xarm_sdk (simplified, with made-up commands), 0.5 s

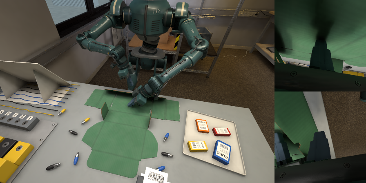R 442 -21 75, 1 32 -95, -100 1 0, 0. L 563 4 18, 12 -62 -78, 99 17 2, 0. Base. Camera 1038 159 581, -72 -17 -68, -23 97 0
right.set_servo_cartesian([442.3, -20.8, 75.0, -179.8, 18.6, -90.7])
right.set_gripper_position(0)
left.set_servo_cartesian([562.6, 3.7, 18.3, 178.3, 39.1, 98.5])
left.set_gripper_position(0)
base.move(0.0, 0.0, 0.0)

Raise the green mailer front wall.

right.set_servo_cartesian([435.8, -21.8, 77.5, -179.7, 17.4, -90.2])
right.set_gripper_position(2)
left.set_servo_cartesian([572.0, 9.6, 50.3, 179.5, 31.5, 97.6])
left.set_gripper_position(2)
base.move(-0.1, 0.0, 0.0)
